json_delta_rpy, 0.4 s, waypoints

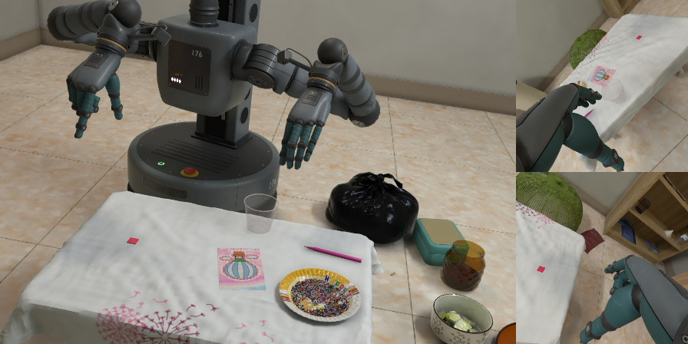R 509 43 195, 0 0 -100, 100 0 0, 72, tips 15 -12 123, 15 106 124, 6 44 74, -10 40 66, -21 39 60. L 275 370 139, 0 0 -100, -100 0 0, 96, tips 15 12 123, 21 -106 124, 4 -106 125, -13 -107 122, -28 -104 102. Camera 1300 714 620, -83 -34 -45, -43 90 9

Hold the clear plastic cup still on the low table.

{"right": {"position": {"x": -0.3, "y": -0.1, "z": -24.9}, "rotation": {"roll": 0.1, "pitch": 0.0, "yaw": 0.0}, "thumb": {"thumb_x": -0.2, "thumb_y": 0.3, "thumb_z": 0.1}, "index": {"index_x": 0.2, "index_y": 0.1, "index_z": 0.4}, "middle": {"middle_x": 0.0, "middle_y": 0.0, "middle_z": -0.1}, "ring": {"ring_x": 0.0, "ring_y": 0.0, "ring_z": -0.2}, "little": {"little_x": 0.2, "little_y": 0.0, "little_z": 0.0}}, "left": {"position": {"x": -0.3, "y": -1.0, "z": -24.8}}}
